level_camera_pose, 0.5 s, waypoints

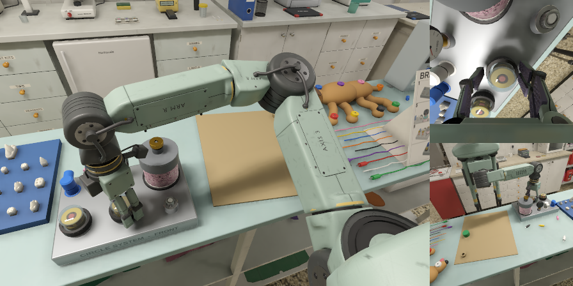R -183 483 285, 0 100 -1, 74 0 -67, 68. Base. Camera 558, 4 69 72, 100 -5 0
R454621321500600499574500433068 B500500500

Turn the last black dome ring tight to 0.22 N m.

R454621321500600500600500491068 B501500500
